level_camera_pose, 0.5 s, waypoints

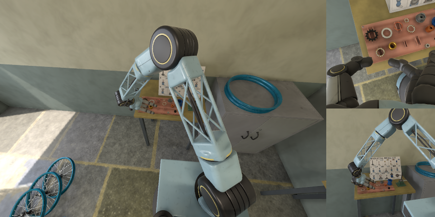R -181 770 629, 22 84 50, 91 1 -41, 39, tips 0 -32 158, 30 125 157, 0 30 160, -30 125 157. Camera 867, 0 79 61, 100 0 0
R455693407522584550591501459039t500500500i500500500m500500500r500500500

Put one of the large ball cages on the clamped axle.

R459713416522584550591501460039i500501500r500501500
